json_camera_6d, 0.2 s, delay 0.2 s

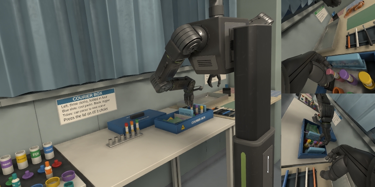R 522 -56 1457, 10 98 18, -99 9 7, 32, tips 13 17 105, 18 62 105, 4 62 105, -11 62 102, -23 63 92. L 355 79 1440, 13 97 20, -18 22 -96, 12, tips 11 -26 104, 18 -50 105, 3 -51 105, -11 -45 102, -23 -47 92. Base. Camera 473, -10 -98 -19
{"right": {"position": [0.522, -0.056, 1.457], "rotation": [-0.055, 0.186, -0.981, -0.994, 0.087, 0.072], "gripper": 0.032, "thumb": [0.013, 0.017, 0.105], "index": [0.018, 0.062, 0.105], "middle": [0.004, 0.062, 0.105], "ring": [-0.011, 0.062, 0.102], "little": [-0.023, 0.063, 0.092]}, "left": {"position": [0.355, 0.079, 1.440], "rotation": [0.974, -0.091, -0.209, -0.185, 0.222, -0.957], "gripper": 0.012, "thumb": [0.011, -0.026, 0.104], "index": [0.018, -0.050, 0.105], "middle": [0.003, -0.051, 0.105], "ring": [-0.011, -0.045, 0.102], "little": [-0.023, -0.047, 0.092]}, "base": [0.000, 0.000, 0.000]}

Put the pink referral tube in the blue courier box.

{"right": {"position": [0.522, -0.056, 1.457], "rotation": [-0.055, 0.186, -0.981, -0.994, 0.087, 0.072], "gripper": 0.032, "thumb": [0.013, 0.017, 0.104], "index": [0.018, 0.062, 0.105], "middle": [0.004, 0.062, 0.105], "ring": [-0.011, 0.062, 0.102], "little": [-0.023, 0.063, 0.092]}, "left": {"position": [0.355, 0.079, 1.440], "rotation": [0.974, -0.091, -0.209, -0.185, 0.223, -0.957], "gripper": 0.009, "thumb": [0.012, -0.027, 0.103], "index": [0.017, -0.049, 0.105], "middle": [0.004, -0.051, 0.105], "ring": [-0.011, -0.046, 0.102], "little": [-0.023, -0.047, 0.092]}, "base": [0.000, 0.000, 0.000]}
